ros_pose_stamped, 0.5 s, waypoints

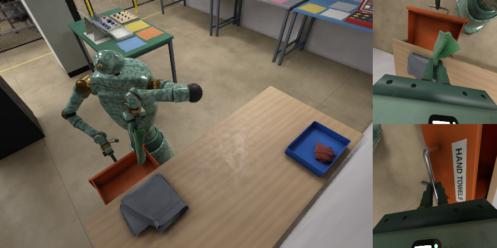R 336 -100 700, 47 53 -70, 46 53 71, 12. L 349 152 1119, 23 -18 -96, -72 63 -30, 10. Base. Camera 1016 603 1975, -64 -15 -75, -15 99 -6
right_pose: {position: {x: 0.3357, y: -0.1001, z: 0.6998}, orientation: {x: 0.324, y: 0.864, z: 0.358, w: 0.139}}
right_gripper: {position: 0.0117}
left_pose: {position: {x: 0.3486, y: 0.1523, z: 1.1192}, orientation: {x: -0.408, y: 0.901, z: -0.133, w: 0.068}}
left_gripper: {position: 0.0097}
base: {forward: 0.0000, left: 0.0000, turn_left: 0.000}

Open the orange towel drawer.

right_pose: {position: {x: 0.3338, y: -0.1023, z: 0.6995}, orientation: {x: 0.326, y: 0.865, z: 0.357, w: 0.135}}
right_gripper: {position: 0.0286}
left_pose: {position: {x: 0.3482, y: 0.1522, z: 1.1196}, orientation: {x: -0.409, y: 0.900, z: -0.133, w: 0.068}}
left_gripper: {position: 0.0051}
base: {forward: -0.0001, left: -0.0001, turn_left: 0.000}
